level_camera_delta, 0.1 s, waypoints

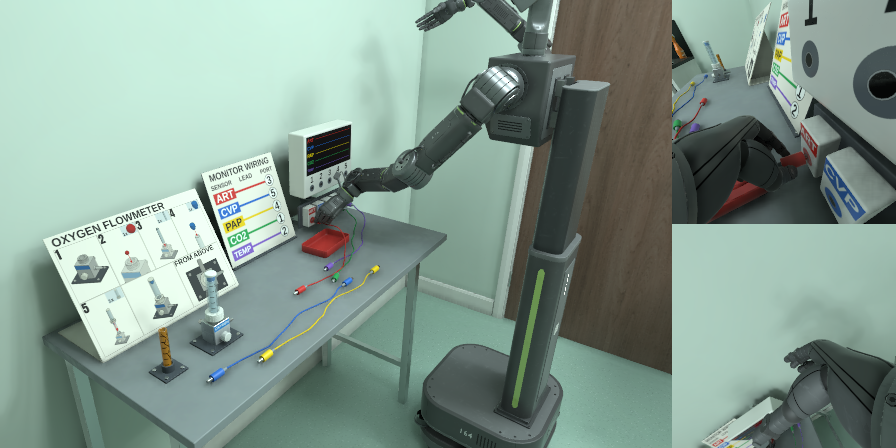R 327 25 1949, -78 34 -53, -40 40 83, 81, tips 13 -10 103, 18 89 104, 3 90 105, -11 90 102, -24 88 86. L -51 685 1602, -43 84 32, 56 -3 83, 3, tips 13 -29 104, 13 -52 105, 6 -38 52, -8 -36 47, -18 -35 43. Base. Camera 736, 1 40 92, 100 -1 0

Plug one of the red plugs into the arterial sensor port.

R499500499500500500500 L495499504500500499497t504478490i504524489m500500500r500500500l500501501 B500500500
